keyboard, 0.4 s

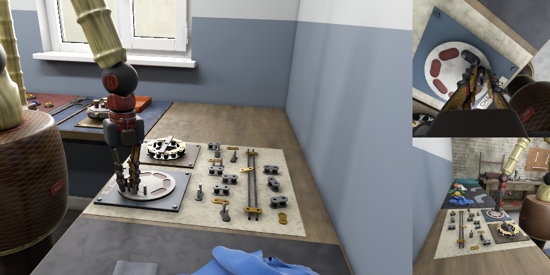R -195 424 725, 1 100 0, -86 0 -50, 18. Base. Camera 1261, 1 37 93, 100 -4 0

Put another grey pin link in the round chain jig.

> r21
